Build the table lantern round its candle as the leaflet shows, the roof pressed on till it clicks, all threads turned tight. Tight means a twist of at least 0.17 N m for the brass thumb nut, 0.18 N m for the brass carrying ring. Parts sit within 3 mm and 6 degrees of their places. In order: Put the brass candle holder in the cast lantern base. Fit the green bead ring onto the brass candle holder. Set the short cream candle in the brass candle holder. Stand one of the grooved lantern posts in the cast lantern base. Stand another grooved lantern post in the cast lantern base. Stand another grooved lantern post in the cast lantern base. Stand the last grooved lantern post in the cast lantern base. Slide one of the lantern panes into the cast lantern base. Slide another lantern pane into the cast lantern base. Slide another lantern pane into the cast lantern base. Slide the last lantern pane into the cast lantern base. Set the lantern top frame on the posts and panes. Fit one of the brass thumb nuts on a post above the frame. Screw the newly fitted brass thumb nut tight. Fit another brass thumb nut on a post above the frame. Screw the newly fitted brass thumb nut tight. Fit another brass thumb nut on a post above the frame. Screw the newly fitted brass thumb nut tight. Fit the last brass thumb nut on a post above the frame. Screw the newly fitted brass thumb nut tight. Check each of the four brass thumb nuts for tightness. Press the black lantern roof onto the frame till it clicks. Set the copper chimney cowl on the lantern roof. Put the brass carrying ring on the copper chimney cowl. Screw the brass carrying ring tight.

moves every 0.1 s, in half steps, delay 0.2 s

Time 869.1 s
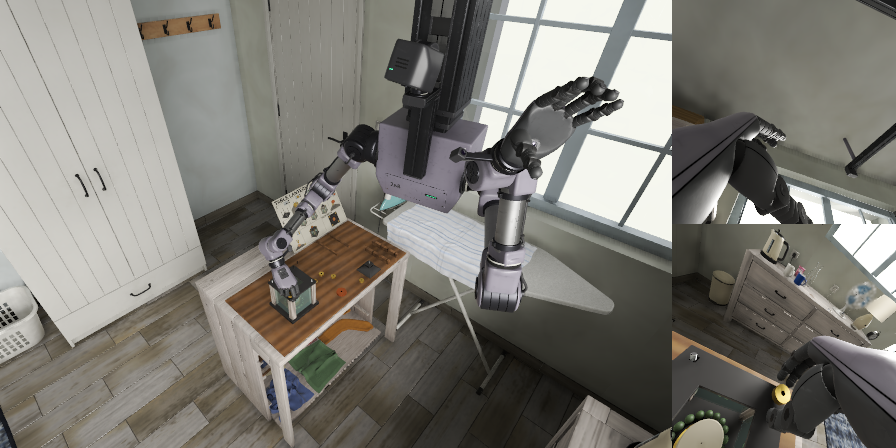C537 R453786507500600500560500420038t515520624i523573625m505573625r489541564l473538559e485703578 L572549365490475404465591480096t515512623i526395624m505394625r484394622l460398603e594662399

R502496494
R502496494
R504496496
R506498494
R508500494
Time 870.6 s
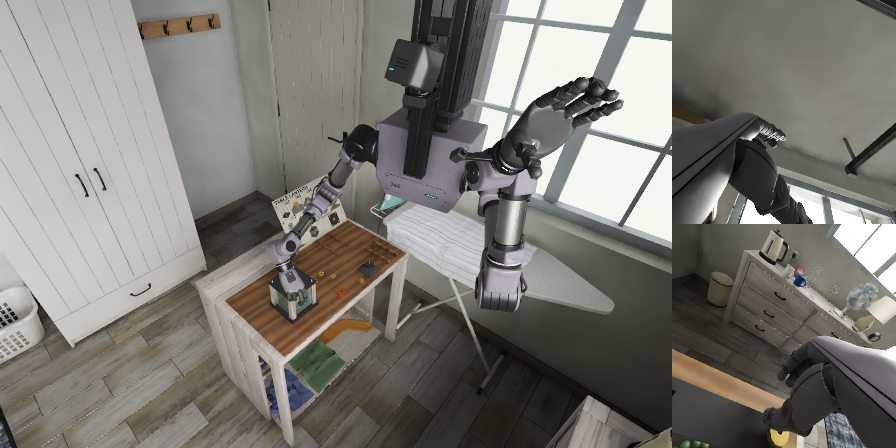C537 R461786501500600501560500420037t519521625i523573625m505573625r489540566l473538560e492708575 L572549365490475404465592480096t515512623i526395624m505394625r484394622l460398603e594662399

R474500502t498497500
R476500510t498493501
R482500520t500493501
R490502526t500491501
R503502530t502490501
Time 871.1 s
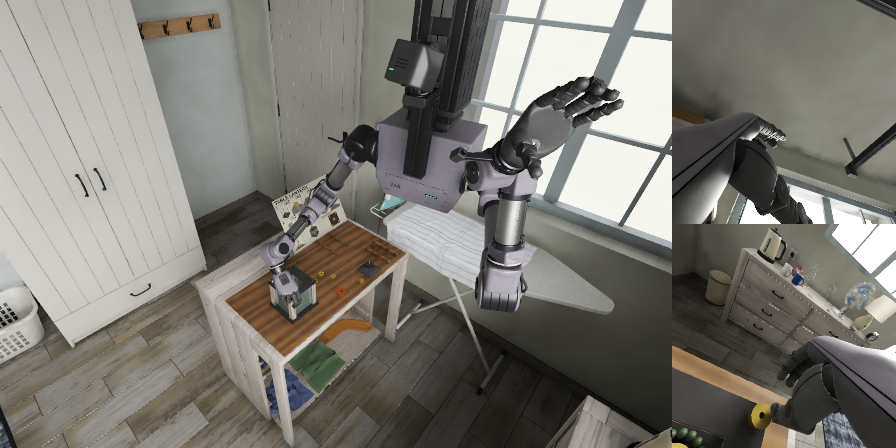C537 R455785498500600500560500420031t514528623i523573625m505573625r489540566l473538560e488708572 L572549365490475404465591480096t515512623i526395624m505394625r484394622l460398603e594662399

R513502528t503491501
R522502522t504494501
R528502511t505499500
R526500498t503501500
R522500490t502504500
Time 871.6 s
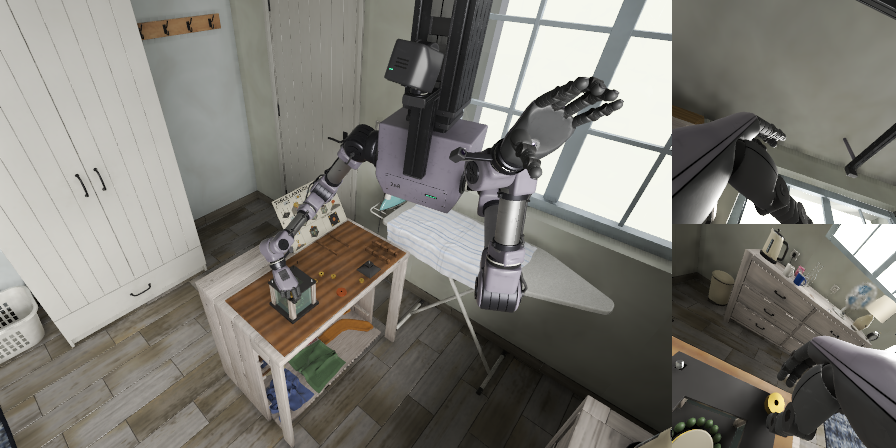C537 R455785505500600500560501420043t514515625i523573625m505573625r489540566l473538560e487705577 L572549365490475404465592480096t515512623i526395624m505394625r484394622l460398603e594662399

R518500482t500504500
R510500476t499506500
R499500470t498508499
R489500470t497509499
R478498476t494509499
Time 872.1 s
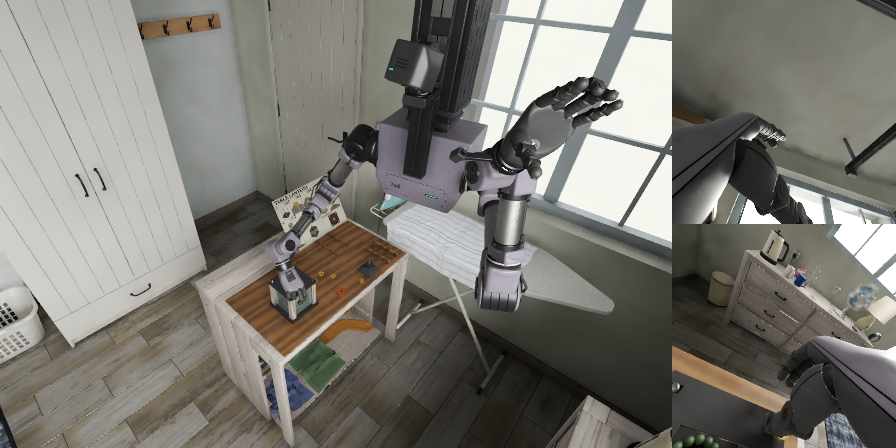C537 R460786502500600501560501420044t518514625i523573625m505573625r489540566l473538560e491707577 L572549365490475404465592480096t515512623i526395624m505394625r484394622l460398603e594662399

R468498483t493507499
R466498497t491501500
R472500513t493496500
R482502520t495495500
R488502526t498492501
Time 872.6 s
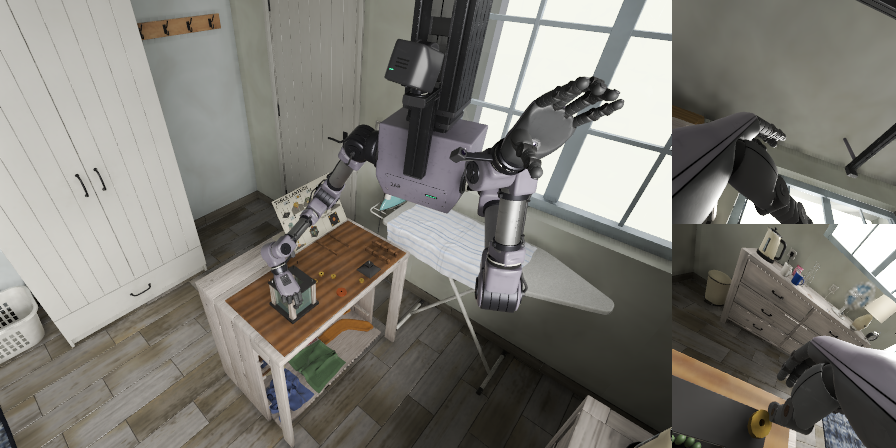C537 R456785498500600500560500420031t516527623i523573625m505573625r489540566l473538560e489709571 L572549365490475404465591480096t515512623i526395624m505394625r484394622l460398603e594662399

R501502528t501491501
R511502528t503491502
R520502522t505493501
R528502513t506497501
R528502499t506501500
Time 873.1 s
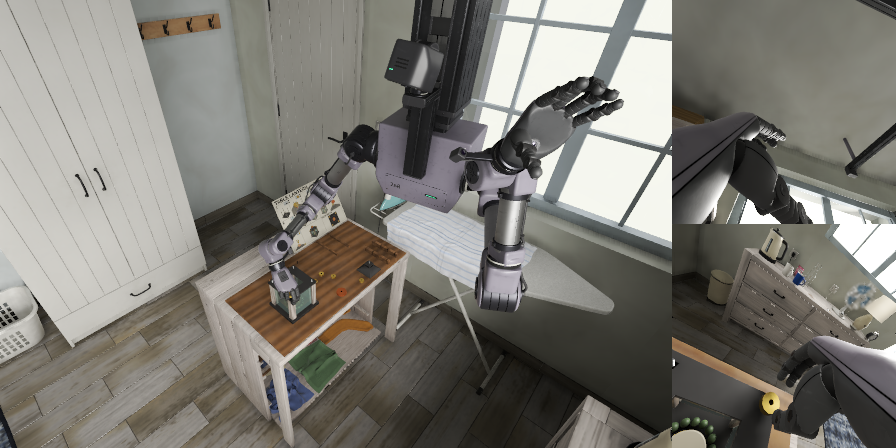C537 R454785503499600500560500420039t509519624i523573625m505573625r489540566l473538560e487706576 L572549365490475404465591480096t515512623i526395624m505394625r484394622l460398603e594662399

R526500490t505504500
R518500480t503506500
R512500474t502508500
R499500470t499509500
R488498474
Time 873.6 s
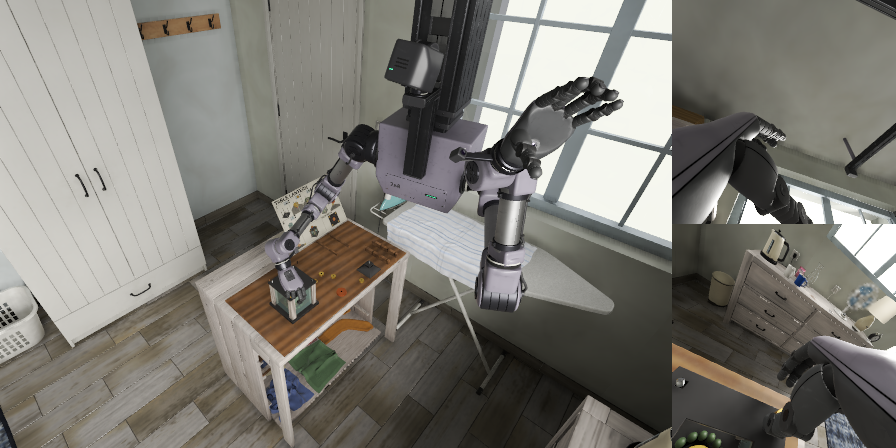C537 R460786503500600501560501420045t518514625i523573625m505573625r489540566l473538560e491706577 L572549365490475404465592480096t515512623i526395624m505394625r484394622l460398603e594662399

R478498478t495505499
R470498487t493502499
R468500503t493498499
R472500513t494495500
R480502520t496492501
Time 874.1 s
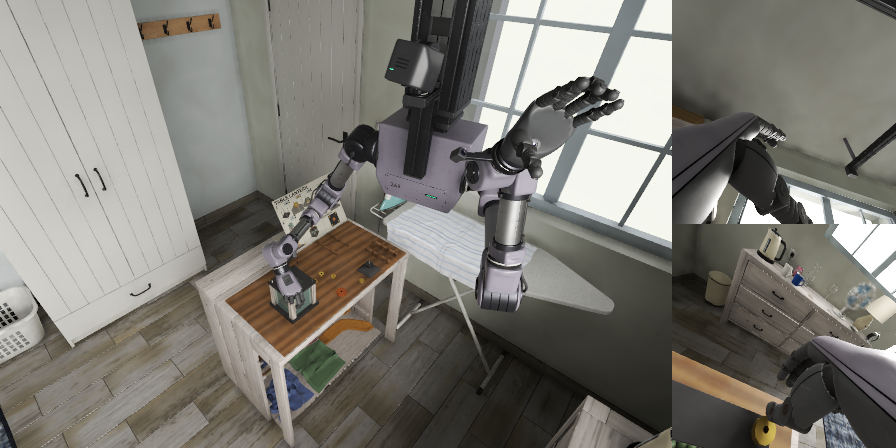C537 R458786498500600500560500420031t518527624i523573625m505573625r489540566l473538560e490709572 L572549365490475404465592480096t515512623i526395624m505394625r484394622l460398603e594662399

R488502526t498490501
R501502530t500489502
R509502530t502490502
R503504530t504493501
R494504526t505498500
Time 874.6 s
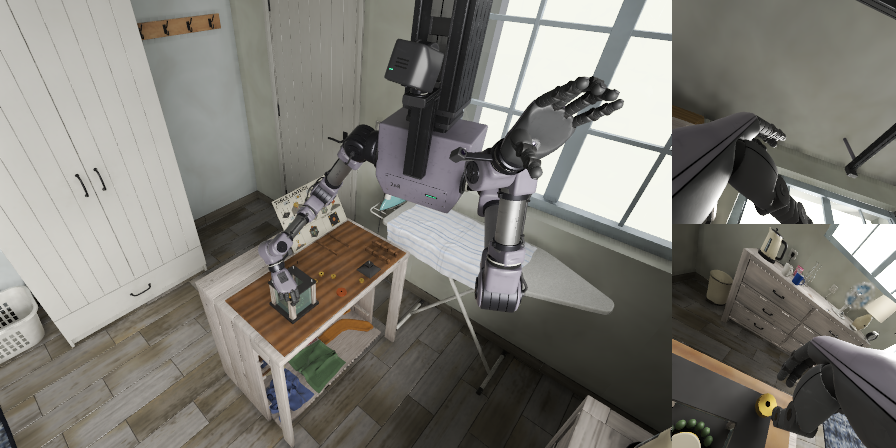C537 R453786502500600500560500420036t510522624i523573625m505573625r489540566l473538560e487706574 L572549365490475404465591480096t515512623i526395624m505394625r484394622l460398603e594662399

R490502514t503502500
Rt501504500
Rt501505500
hold
hold
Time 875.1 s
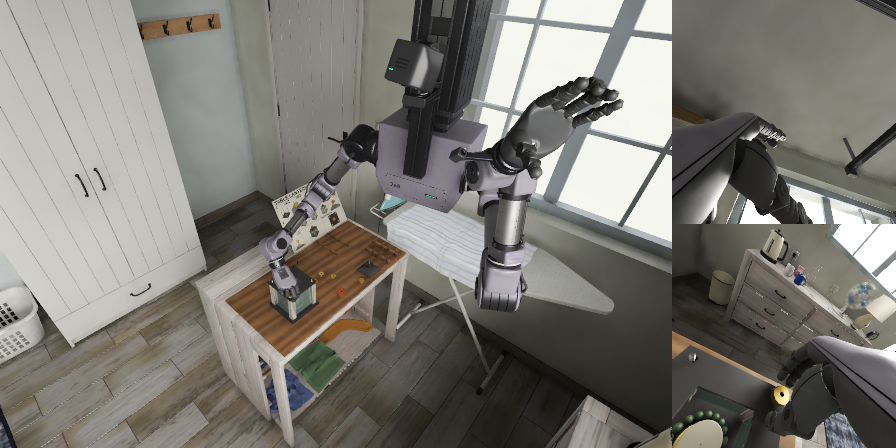C537 R453786507500600500560500420041t515517625i523573625m505573625r489540566l473538560e485704578 L572549365490475404465592480096t515512623i526395624m505394625r484394622l460398603e594662399

hold
R506498492
R512498486
R520498490
R524498498
R528500495
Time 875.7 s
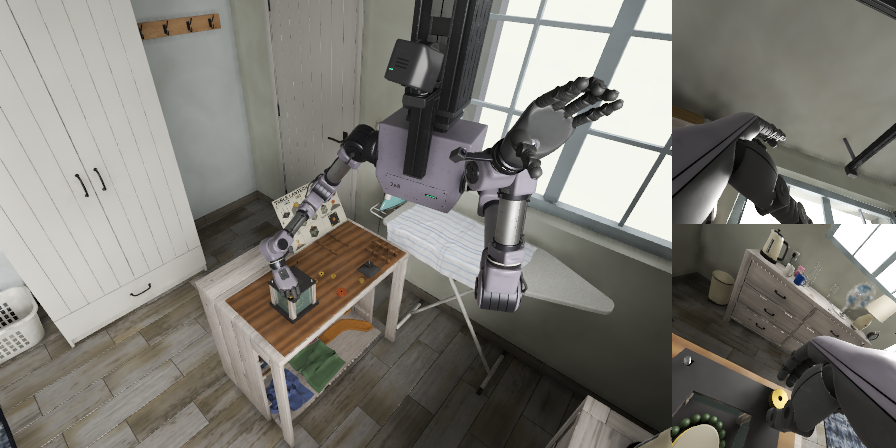C537 R454786505500600500560500420038t515520625i523573625m505573625r489540566l473538560e486705577 L572549365490475404465591480096t515512623i526395624m505394625r484394622l460398603e594662399

R528502487t501505499
R520502480t501507499
R511500472t500509499
R499498468t499509499
R487498472t497508499
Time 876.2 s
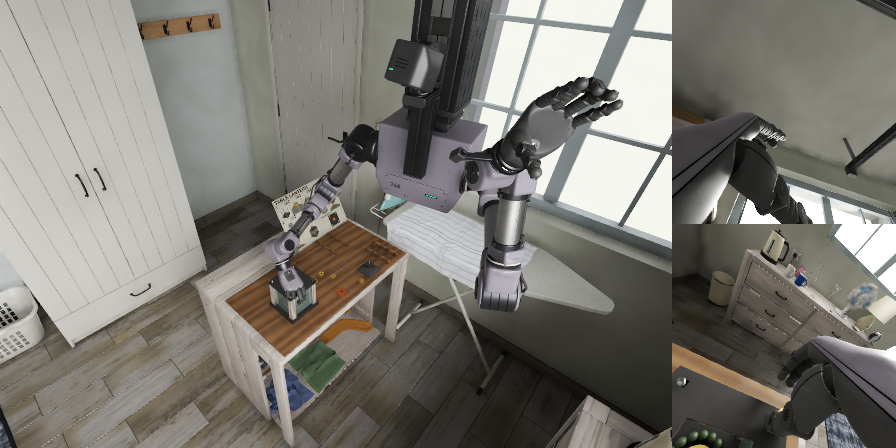C537 R460786504500600501560501420043t516516625i523573625m505573625r489540566l473538560e491706577 L572549365490475404465592480096t515512623i526395624m505394625r484394622l460398603e594662399

R478498480t495504499
R474500490t495499500
R474500502t498497500
R474500512t498494501
R482502520t500493501
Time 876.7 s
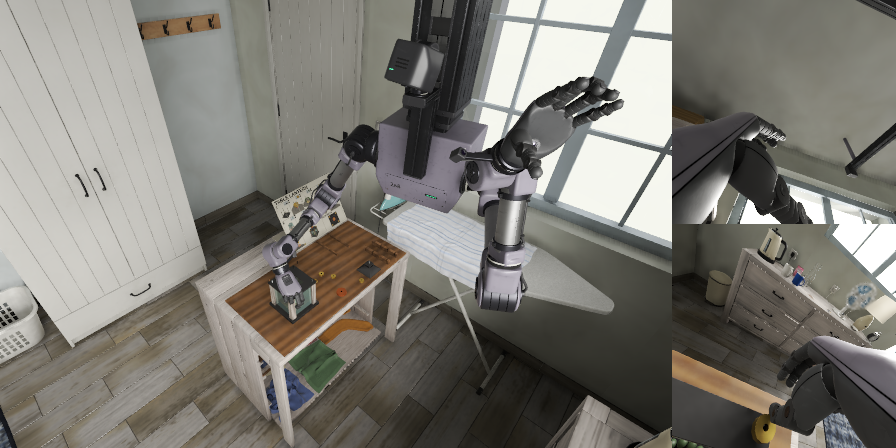C537 R457786498500600500560500420031t515527623i523573625m505573625r489540566l473538560e490709571 L572549365490475404465592480096t515512623i526395624m505394625r484394622l460398603e594662399

R490502526t500491502
R503502530t502490502
R513502528t503491501
R522504522t505495501
R528502511t505499500
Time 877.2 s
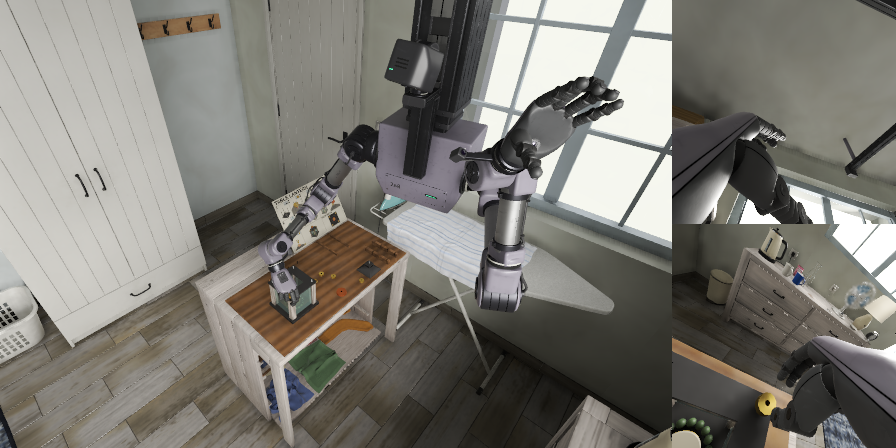C537 R453786502499600500560500420037t511521624i523573625m505573625r489540566l473538560e487706574 L572549365490475404465591480096t515512623i526395624m505394625r484394622l460398603e594662399

R528500499t503502500
R524500490t502504500
R516502480t501504500
R510500474t500505500
R499498472t498506499
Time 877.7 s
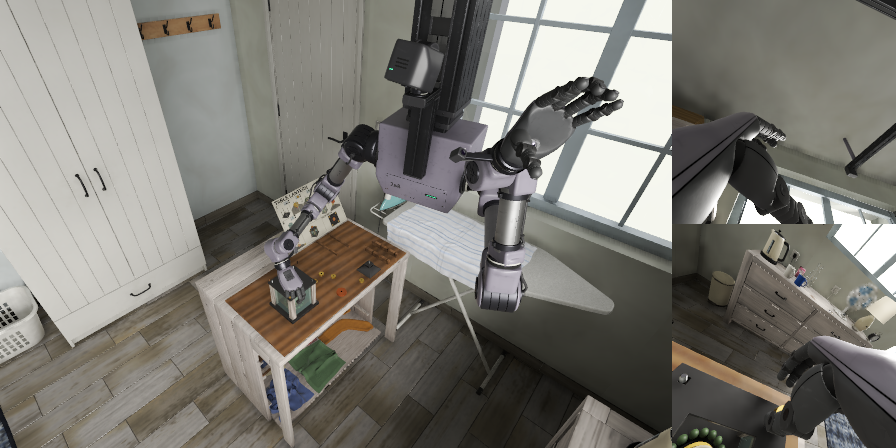C537 R459786504500600500560500420043t517515625i523573625m505573625r489540566l473538560e490706578 L572549365490475404465592480096t515512623i526395624m505394625r484394622l460398603e594662399

R488498474t497505499
R478498478t494506499
R470498485
R468500501t493498500
R472502513t495495500
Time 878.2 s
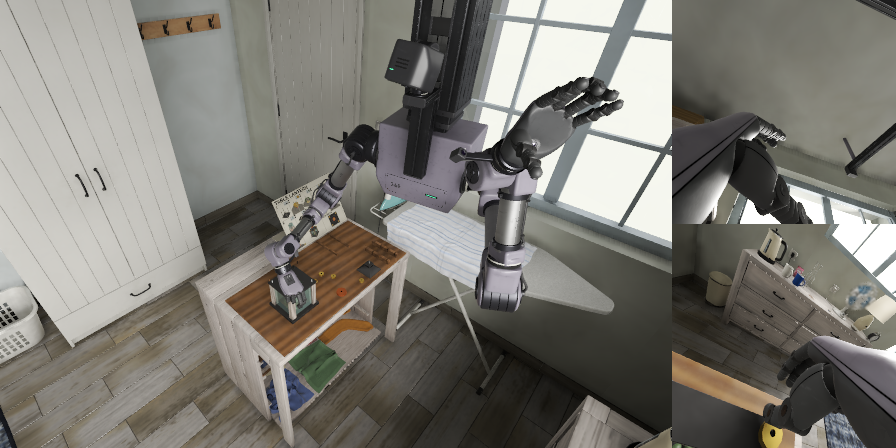C537 R459786498500600500560500420034t520524624i523573625m505573625r489540566l473538560e491709572 L572549365490475404465592480096t515512623i526395624m505394625r484394622l460398603e594662399

R480502522t496493501
R489502528t498491501
R501502530t500490501
R507502530t502490501
R503504530t504493501
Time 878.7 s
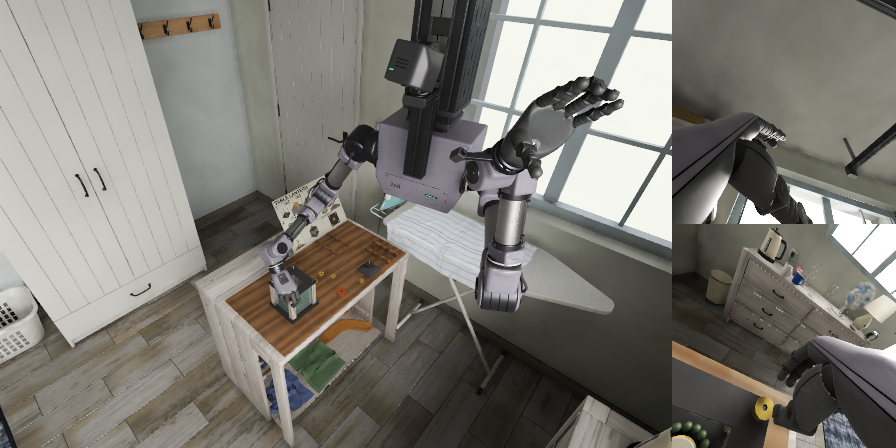C537 R454786500500600500560500420033t511526623i523573625m505573625r489540566l473538560e487707573 L572549365490475404465591480096t515512623i526395624m505394625r484394622l460398603e594662399

R494506526t506498501
R492504516t503502500
Rt502504500
hold
Rt500503500
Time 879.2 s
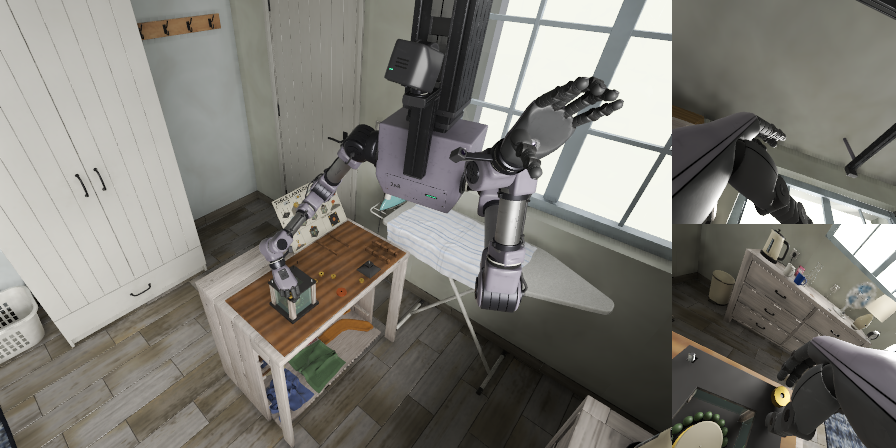C537 R453787507500600500560500420042t515516625i523573625m505573625r489540566l473538560e486704577 L572549365490475404465592480096t515512623i526395624m505394625r484394622l460398603e594662399

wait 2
Rt500503500i500497500m500497500
R498498498500498500500i500499500m500499500
Rt501510498i500496499m500496499r500500498l500500498
R500500500500496500500t500502500i500498500m500499500r500501500l500499500
R502500502500488498500t500505499i500498500m500497499r500500499l500499500
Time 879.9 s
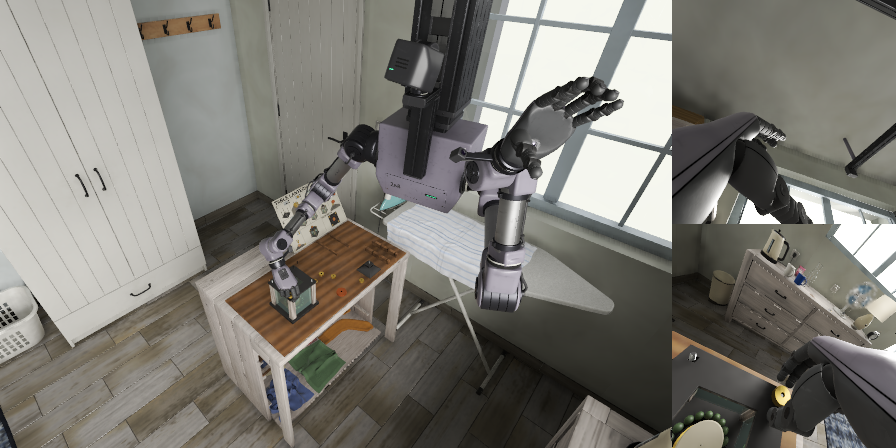C537 R453787507500600500561500421035t515522624i523572625m505571625r489540566l473538560e486704577 L572549365490475404465592480096t515512623i526395624m505394625r484394622l460398603e594662399

R500500500500482498500t500510498i500495500m500494499r500500498l500500498
R498500498500476500500t500498500i500501500m500501500r500500501l500501500
R500500500500474500500t500495501i500501500m500502501
R502500498500482500500t499493501r500500502l500500502
Rt499497501
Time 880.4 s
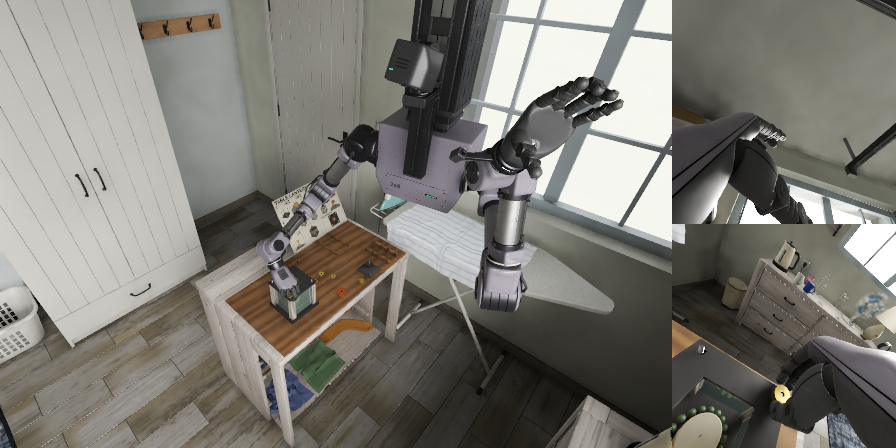C537 R453787507500600500570500429023t516529623i522567625m505566624r489540564l473538558e484705574 L572549365490475404465591480096t515512623i526395624m505394625r484394622l460398603e594662399

hold
Rt500501500
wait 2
Rt500504500i500498500m500497500
R500498502500502500500t500505500i500496500m500495500
Rt500505500m500495500
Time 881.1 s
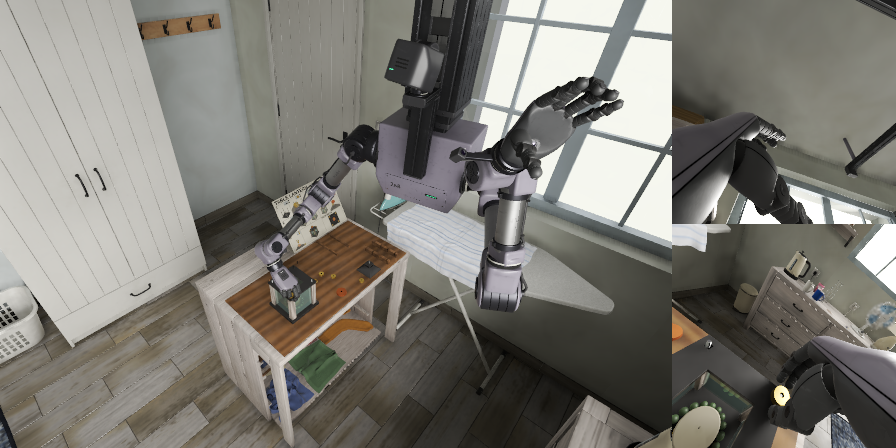C537 R453787507500600500576500435031t515524624i523570625m505570625r489540566l473538560e484706572 L572549365490475404465592480096t515512623i526395624m505394625r484394622l460398603e594662399

R498498502500504500500t500505500i500496500m500495500
Rt500505500i500496500m500495500
R500500500500506500500t500499500i500496500m500495500
R500500498500526500500i500496501m500500499
R500500498500550500500i500496500m500500499
